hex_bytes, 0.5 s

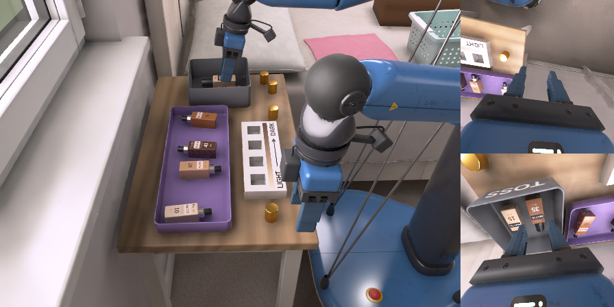R -24 541 918, -22 98 0, 2 0 -100, 44. L 102 472 382, -7 100 -1, 2 -1 -100, 44. Base. Camera 626, -2 67 74, 100 2 0

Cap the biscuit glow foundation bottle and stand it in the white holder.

A3578D6EB7EC7D880592B4AC3C09C18097387EC894800800800
